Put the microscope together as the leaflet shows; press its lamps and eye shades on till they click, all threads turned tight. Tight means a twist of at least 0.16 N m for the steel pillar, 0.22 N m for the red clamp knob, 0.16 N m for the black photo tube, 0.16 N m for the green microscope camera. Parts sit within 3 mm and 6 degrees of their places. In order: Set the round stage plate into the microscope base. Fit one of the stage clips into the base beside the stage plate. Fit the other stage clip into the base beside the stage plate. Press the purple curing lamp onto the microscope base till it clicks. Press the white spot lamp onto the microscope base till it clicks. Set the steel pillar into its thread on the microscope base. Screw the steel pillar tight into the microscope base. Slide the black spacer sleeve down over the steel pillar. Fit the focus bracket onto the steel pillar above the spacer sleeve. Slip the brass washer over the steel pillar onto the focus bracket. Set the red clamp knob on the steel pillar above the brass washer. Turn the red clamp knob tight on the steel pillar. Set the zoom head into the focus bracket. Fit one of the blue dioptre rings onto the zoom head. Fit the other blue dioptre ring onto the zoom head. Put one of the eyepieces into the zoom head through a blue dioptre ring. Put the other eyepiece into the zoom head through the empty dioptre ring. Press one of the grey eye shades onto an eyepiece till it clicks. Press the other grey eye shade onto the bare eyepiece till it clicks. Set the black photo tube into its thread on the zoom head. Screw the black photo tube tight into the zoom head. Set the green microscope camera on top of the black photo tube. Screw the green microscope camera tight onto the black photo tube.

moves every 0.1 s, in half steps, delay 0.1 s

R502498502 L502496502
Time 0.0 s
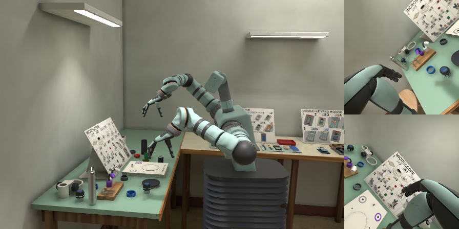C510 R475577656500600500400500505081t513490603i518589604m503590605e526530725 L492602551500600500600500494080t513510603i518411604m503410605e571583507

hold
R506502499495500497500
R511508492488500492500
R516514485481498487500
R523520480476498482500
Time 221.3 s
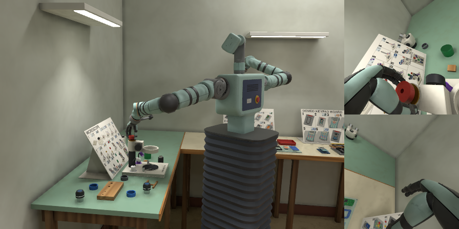C510 R623541810500600501422499562081t513490603i518589604m503590605e699525760 L445611658502600499584498446047t513491604i520431605m505431606e499553582

L497496499502392504500
L499496498499392503500t500499500i500501500m500501500
L500496500496392502500t500495500i500505500m500505500
L501496502496394502500
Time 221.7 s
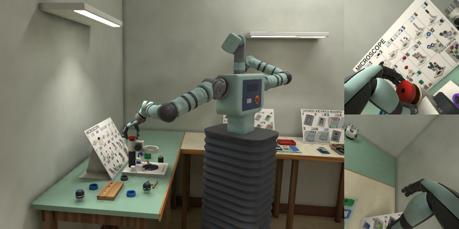C510 R623541810500600501422499562081t513490603i518589604m503590605e699525760 L445610658501600501599498516046t513490604i520431605m505431606e496566594

L501496502496428502500t500495500i500505500m500505500
L500496500496472502500t500496500i500505500m500506500
L501496497t500496500i500505500m500505500
Lt500501500i500505500m500506500
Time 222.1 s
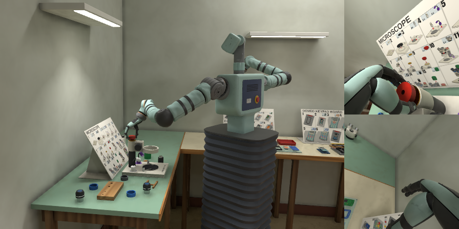C510 R623541810500600500422500562081t513490603i518589604m503590605e699525760 L445610658500600500583500555035t513486605i520438605m505438606e493570602

L501498497500500500500t500498500i500502500m500502499
L502498499t501482496i499509498m500509497
L502498499500512500500t503466489i498515496m499515494
L502498499502554499500t504461484i498519494m499519492
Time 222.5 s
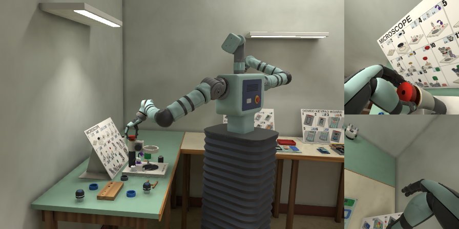C510 R623541810500600501422500562081t513490603i518589604m503590605e699525760 L445610658500600500584500554032t513484604i520440605m505440605e494570601

L502498499502590499500
L501498497500606500500t504462484i497521493m500520492
L501498497500610500500i497522493
L502498499502610499500
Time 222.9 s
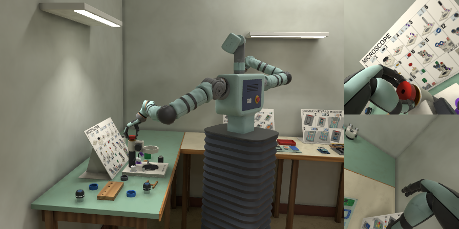C510 R623541810500600501422499562081t513490603i518589604m503590605e699525760 L445610658501600499599499490029t513482604i520439605m504441605e498559586

L503498501502608499500
L504498500502604499500
L504498498502600499500e492476501
L501498497502600499500
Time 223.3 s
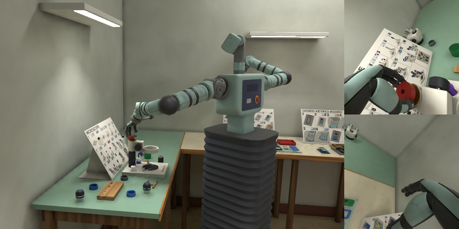C510 R623541810500600501422500562081t513490603i518589604m503590605e699525760 L445610659500600499561499421029t512482604i521439605m504440605e498549582

L502498499502606499500
L504498498502610499500
L504498498502610499500
L504498498500608500500
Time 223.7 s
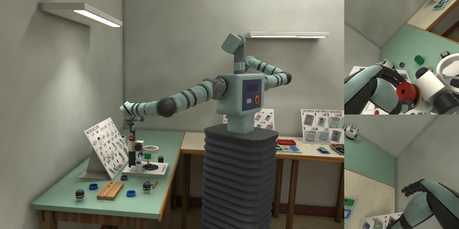C510 R623541810500600501422500562081t513490603i518589604m503590605e699525760 L445610659500600500485500401029t511482604i521440605m504440605e493558593

L504498498500606500500t505471490i497517495m500516494
L504498498497608499500t502489498i499506499m500506499
L504498498498600501500t500501500i500499500m500499500
L504496498498558501500i500498500
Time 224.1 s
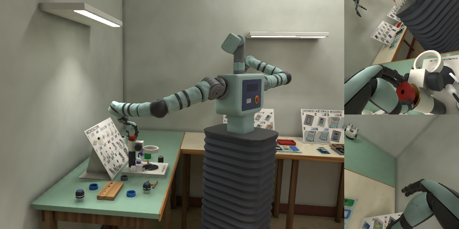C510 R623541810500600501422500562081t513490603i518589604m503590605e699525760 L445610659500600501417501444031t511484604i521440606m504440606e484558612

Lt500501500i500498500m500498500
L501498497498496501500t500501500i500497500m500497500
L501498497500484500500t500505499i500495500m500494500
L501498497500450500500t501508500i500492500m501491500
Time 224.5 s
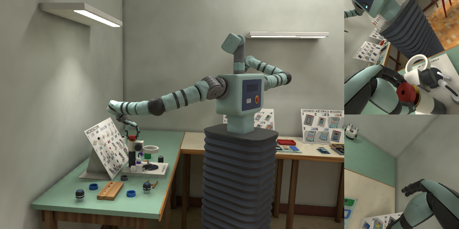C510 R623541810500600501422499562081t513490603i518589604m503590605e699525760 L445610659500600500411500455037t511486604i521437606m504437606e484558613

L501498497498414501500t501506500i499495500m501494500
L501498497500396500500t501502501m501498500
L498496496502392499500t501499500
L498496496501392502500
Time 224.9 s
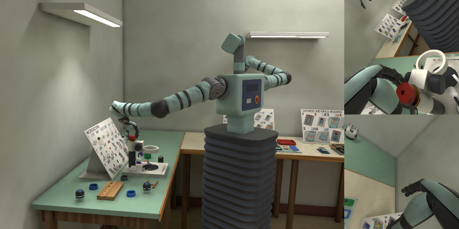C510 R623541810500600500422500562081t513490603i518589604m503590605e699525760 L445611659500600499456499410049t512492605i520431606m505430606e491558595

L499496498501394502500
L501496497503396501500
L501498497503398501500
L503498501503402501500e512466476
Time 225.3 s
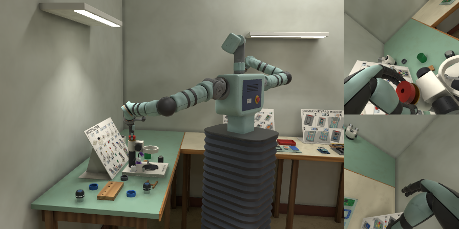C510 R623541810500600501422499562081t513490603i518589604m503590605e699525760 L445611658501600498543498410047t513491604i520431606m505431606e497548583

L505496502503406501500e513518490
L503496501501404502500
L499496498501396502500
L497494499502392504500
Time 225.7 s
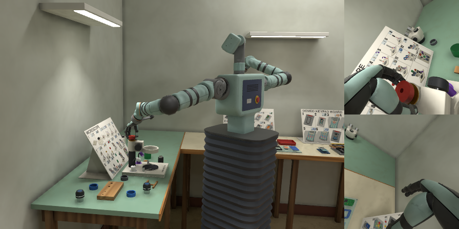C510 R623541810500600501422499562081t513490603i518589604m503590605e699525760 L445611658502600500593498463047t513491604i520431606m505431606e499555583

L498496501499392503500t500499500m500501500
L501496502498392501500t500495500i500505500m500506500
L503496501498394501500
L501496502497424503500t500495500i500505500m500506500
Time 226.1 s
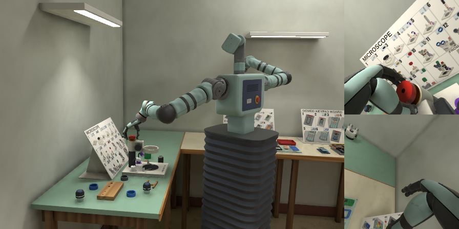C510 R623541810500600501422499562081t513490603i518589604m503590605e699525760 L445611658502600501594498534042t513489604i520433606m505434606e494568598

L501496502497466503500t500496500i500506500m500506500
Lt500496500i500506500m500506500
Lt500496500i500506500m500501499
L501496497t500492499i499505499m500505498
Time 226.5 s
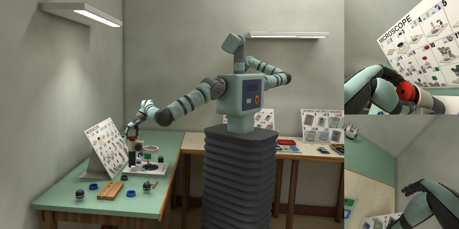C510 R623541810500600500422500562081t513490603i518589604m503590605e699525760 L445610658500600500583500556033t513485605i520439606m505439606e493570602

L501498497500530500500t502477494i498512497m500512495
L501498497500576500500t502472491i498514496m500515495
L501496497500586500500t502471490i498515495
L501496497501564502500t503468488i498517495m499515494
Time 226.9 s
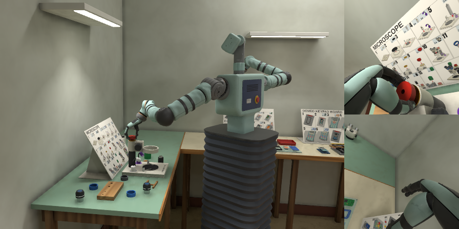C510 R623541810500600500422500562081t513490603i518589604m503590605e699525760 L445611658500600500597500523030t513483604i520440606m505441605e496564592

L500496500501544502500t503465486i498519494m499517493
L500496500500538500500t503464485i497520493m499518492
L500496500502538499500
L500496500502538499500
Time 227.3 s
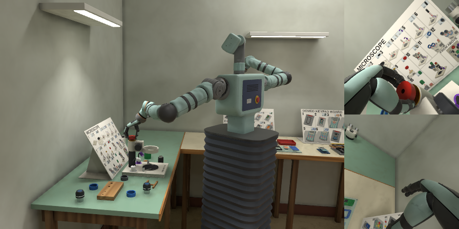C510 R623541810500600501422499562081t513490603i518589604m503590605e699525760 L445611658500600499599500488029t513482604i520439605m504441605e498559586

L502496499500558500500t503468487i499519494m501516494
L502498499499590498500t501475492i500515496m501512496
L504498498501604497500t502471490i499517496m501514495
L504496498502602499500t503468487i497519494m500516493e496468495
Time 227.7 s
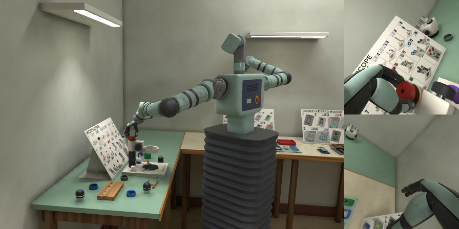C510 R623540810500600501422499562081t513490603i518589604m503590605e699525760 L445611658501600499579498438029t512482604i521439605m505440605e498549582

L502496499503602501500t504465485i497521493m500519492
L502496499502606499500
L502496499502612499500
L504496500502616499500
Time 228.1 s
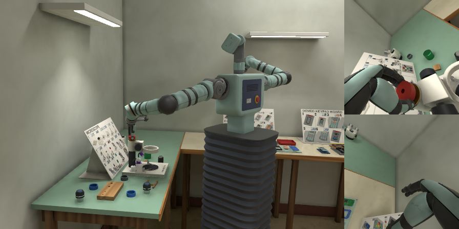C510 R623541810500600500422500562081t513490603i518589604m503590605e699525760 L445611659500600499511499401029t512481604i521439605m505440605e495555588

L504496500502614499500
L504496500500614500500
L506496498498614501500t503477493i498512497m499512496
L506496498498614501500t501496500i500502500m500502500
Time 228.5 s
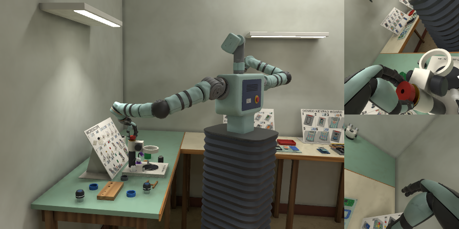C510 R622540810500600501422500562081t513490603i518589604m503590605e699525760 L445611659500600501430501429029t510482604i521440605m505440605e485559608

L504496498498594501500t501500500i500499500m500499500
L503496497498546501500t501500500i500498500m501498500
L503496497496508502500t500500499i500498500m500498500
L503496497498494501500t500501500i500497500m500498500
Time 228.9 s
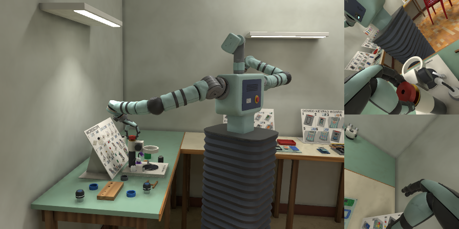C510 R623541810500600500422500562081t513490603i518589604m503590605e699525760 L445610659500600501403500474034t511485604i521438605m505438605e482557618

L501498497500476500500t501507500i500493500m500493500
L501498497498436501500t502508500i499493500m500491500
L502498499498402501500t502506500i499496500m500495500
L499498498500388500500t501501500
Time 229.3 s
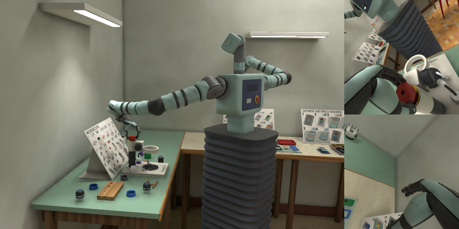C510 R623541810500600500422500562081t513490603i518589604m503590605e699525760 L445611659500600499424499435049t512492604i520431605m505430605e486558607

L498498496502386499500
L500496496503388501500
L500496496501388502500t500499500
L499496498501386502500
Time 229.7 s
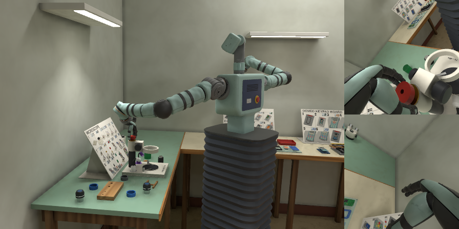C510 R623540810500600501422499562081t513490603i518589604m503590605e699525760 L445611658501600498490498401048t512491604i520431605m505431606e495555588

L500496500503390503500
L504496500503400503500e513462473
L505498502503406501500e514516488
L503498501503400501500
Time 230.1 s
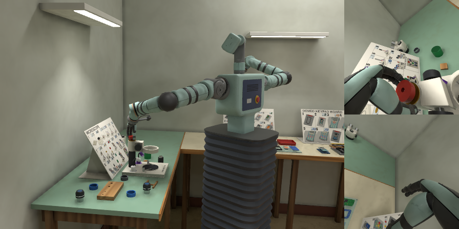C510 R623541810500600501422499562081t513490603i518589604m503590605e699525760 L445611658501600499571498429047t512491604i520431605m505431606e498549581

L500496500501390502500
L497496499499386503500
L498496501499386503500t500497500i500502500m500503500
L500496500499388503500t500495500i500505500m500505500
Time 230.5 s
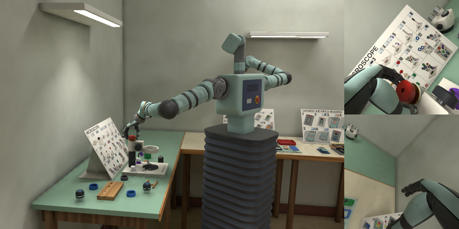C510 R623540810500600501422499562081t513490603i518589604m503590605e699525760 L445611658502600500600498496047t512491604i520431605m505431606e496562590

L503496501497392503500t500495500m500505500
L501494502497430503500t500495500i500505500m500505500e487542564
Lt500496500i500505500m500505500
L501496497498496501500t501501500i500505500m500506500
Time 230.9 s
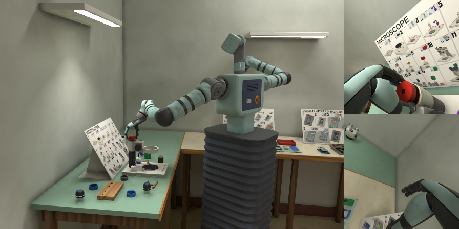C510 R623541810500600500422500562081t513490603i518589604m503590605e699525760 L445610658500600501583500555036t512486604i520437605m505438606e494570602

Lt501501500i500503500m500506500
L501498497t501500500i500501500m500501500
L502498499500506500500t501484498i499507499m500505498
L502498499500542500500t502469492i498514496m500512495
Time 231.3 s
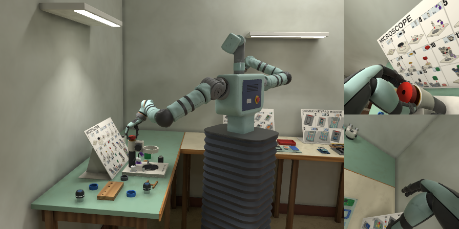C510 R623541810500600501422499562081t513490603i518589604m503590605e699525760 L445610658500600500584500555035t513488604i520439606m505440606e494570602

L502498499500586500500t504460484i498520493m499518491
L501498497500610500500m499518492
L501498497502616499500t503461483i497521493m499520491
L501498497502616499500t503462484
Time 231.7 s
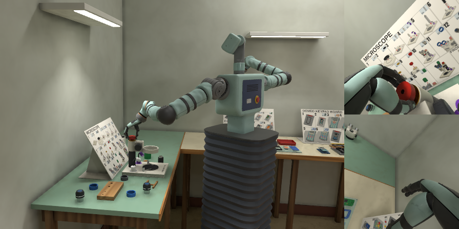C510 R623541810500600500422499562081t513490603i518589604m503590605e699525760 L445611659501600499600499493030t514483604i521440605m504441605e498560586

L502498499502616499500i497522493
L501498497502608499500
L501498497503598501500
L499498498503598501500
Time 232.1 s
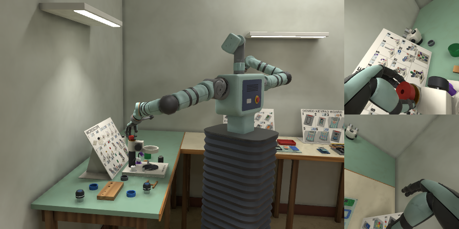C510 R623541810500600501422499562081t513490603i518589604m503590605e699525760 L445611659501600499561499421030t514483604i521440605m503441605e498548582

L499498498502606499500
L501498497502612499500t501463484
L502498499502614499500
L502498499501616497500
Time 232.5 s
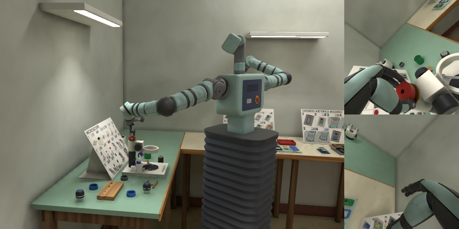C510 R623541810500600501422499562081t513490603i518589604m503590605e699525760 L445611659500600500485500401029t513483604i521440605m503441605e492557593

L502498499499616498500
L502498499500614500500t501480495i498511498m501511497
L502496499500614500500t501500500i500499500m500501500
L502496499498586501500t501500500i500498500m500499500
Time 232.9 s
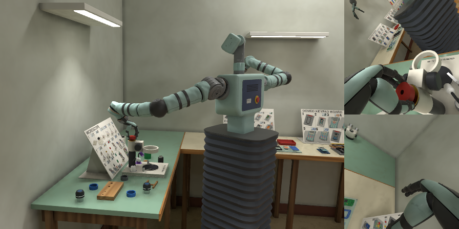C510 R623541810500600501422500562081t513490603i518589604m503590605e699525760 L445611659500600501414501449031t511484604i521440605m503441605e483558614

L502498499498538501500t501500500i500498500m500498500
L504498498498506501500t500501500i500498500m500498500
L502496499498494501500t499501500i500497500m500497500
L501498497500472500500t499507499i500492500m500492500
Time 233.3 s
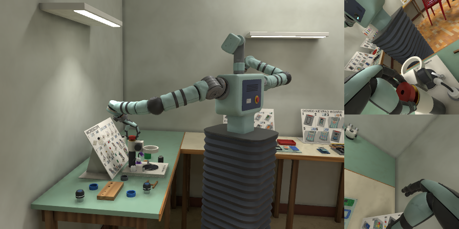C510 R623541810500600501422499562081t513490603i518589604m503590605e699525760 L445611659500600500404500473036t513487605i521438605m503438605e482557618

L502498499500434500500m501493500
L501498497500408500500t500505500i499496500m502495500
L498496496500400500500t500500501
L498496496501400502500
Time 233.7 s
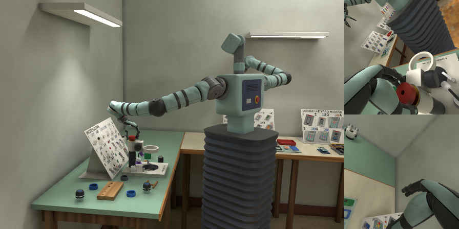C510 R623541810500600500422500562081t513490603i518589604m503590605e699525760 L445611659500600499438499422049t512493604i520431605m504431606e487559603

L501496497503400501500t500498500m501500500
L501498497503400501500
L499498498503400501500
L499496498503402501500
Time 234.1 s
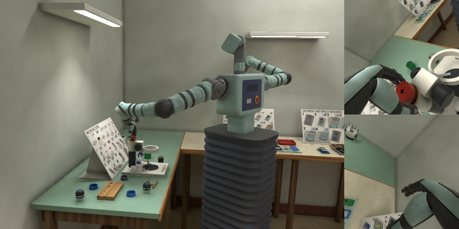C510 R623540810500600501422499562081t513490603i518589604m503590605e699525760 L445611658500600498500498400047t513491604i520431605m505431606e496554586

L502496499501404502500
L504496500501406502500e508464482
L504498500503410501500
L502498499503408501500t500496500i500504500m500504500
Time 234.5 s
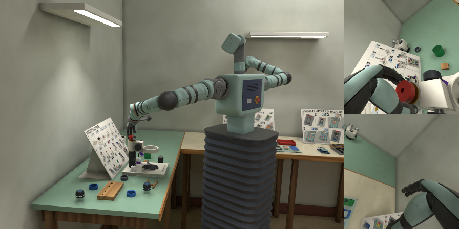C510 R623541810500600501422499562081t513490603i518589604m503590605e699525760 L445611658501600499572499431047t513491604i520431605m505431606e498547582

L500496500501404502500t500495500i500505500m500505500
L498494501502414504500t500495500i500505500m500505500
L498496501499450503500t500496500i500505500m500506500
L500496500498484501500t500496500i500500499m500506500
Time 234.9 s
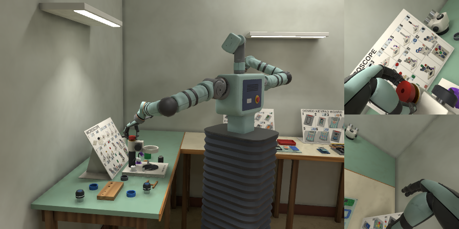C510 R623541810500600501422499562081t513490603i518589604m503590605e699525760 L445611658500600500598500481036t513486604i520436606m505437606e497556586

Lt500496500i500499500m500506500
Lt500498500i500502500m500502499
Lt502482496i499511498m500509496
L501498497t503468489i498518496m499516493
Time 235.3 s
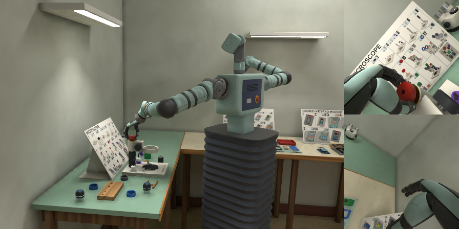C510 R623541810500600501422499562081t513490603i518589604m503590605e699525760 L445611658500600500598500482033t513484604i520438605m505438606e497556586

L503498497t504463484i498520494m499520491
Lm499519492
Lt504463484i498521494m500521492
hold
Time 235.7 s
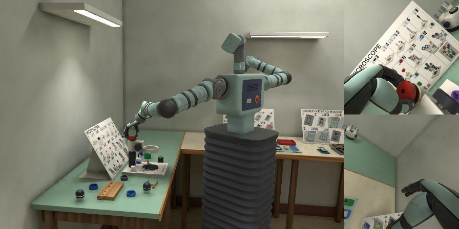C510 R623541810500600501422500562081t513490603i518589604m503590605e699525760 L445611658500600500598500482030t513482604i520438605m505439605e497556586

hold
L503498501500538500500
L503498501500578500500
L504500500501592497500
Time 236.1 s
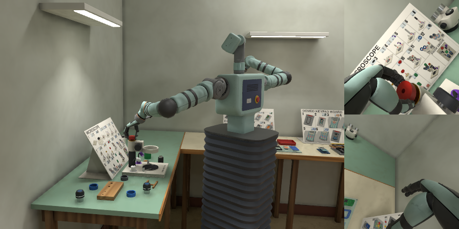C510 R623541810500600501422500562081t513490603i518589604m503590605e699525760 L445611658500600499593500463030t513482604i520439605m507439605e498551583

L504498500502590499500
L504498498503574501500
L504498498500558500500e495496504
L504498498500550500500
